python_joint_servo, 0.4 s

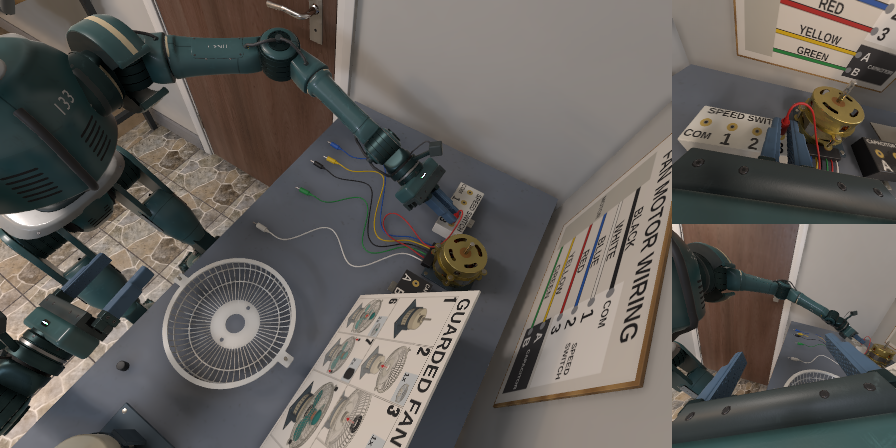R joints 25 19 2 119 -70 90 -61, 364 -92 186, -10 99 -7, 90 12 41, 110. L joints 89 45 -107 58 -122 11 44, 762 370 63, 92 -8 -39, -8 -100 2, 10. Torso joints 274. Base. Camera 738 -115 687, -24 46 -86, 85 52 4
right.servo_j([0.439, 0.324, 0.042, 2.079, -1.225, 1.568, -1.070])
right.gripper.move(0.110)
left.servo_j([1.558, 0.777, -1.867, 1.020, -2.122, 0.185, 0.773])
left.gripper.move(0.010)
torso.move(0.274)
base.move(0.000, 0.000, 0.000)

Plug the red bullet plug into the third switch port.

right.servo_j([0.440, 0.324, 0.040, 2.076, -1.226, 1.568, -1.070])
left.servo_j([1.521, 0.769, -1.845, 0.998, -2.150, 0.174, 0.784])
left.gripper.move(0.000)
